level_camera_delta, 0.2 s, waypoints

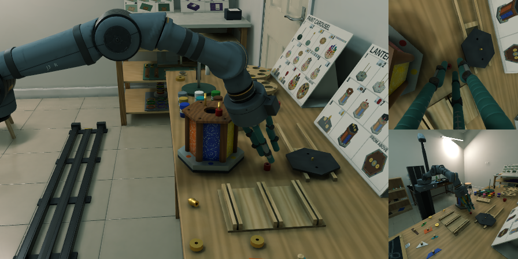R 196 487 883, 41 88 22, 78 -47 42, 31. Base. Camera 1360, 0 43 90, 100 0 0

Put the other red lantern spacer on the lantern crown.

R500505500 B500500500
